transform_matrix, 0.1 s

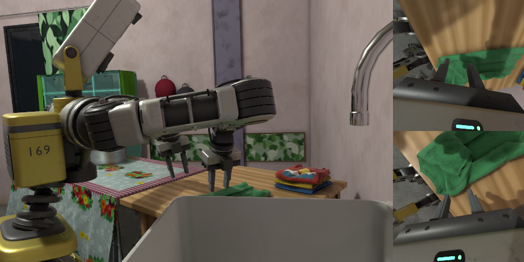R 421 -118 107, 8 27 -96, 98 -21 3, 40. L 399 77 118, 15 -10 -98, 96 -21 17, 42. Base. Camera -187 -873 400, 57 81 -12, 81 -58 -5
right matrix: 0.193 0.978 0.083 0.421 0.941 -0.209 0.267 -0.118 0.278 0.026 -0.960 0.107; gripper: 0.040
left matrix: 0.228 0.962 0.148 0.399 0.972 -0.215 -0.098 0.077 -0.062 0.166 -0.984 0.118; gripper: 0.042
base: 0.000 0.000 0.000

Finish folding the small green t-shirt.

right matrix: 0.087 0.993 0.079 0.404 0.961 -0.105 0.256 -0.116 0.263 0.053 -0.963 0.103
left matrix: 0.121 0.986 0.113 0.386 0.986 -0.106 -0.132 0.065 -0.118 0.127 -0.985 0.109
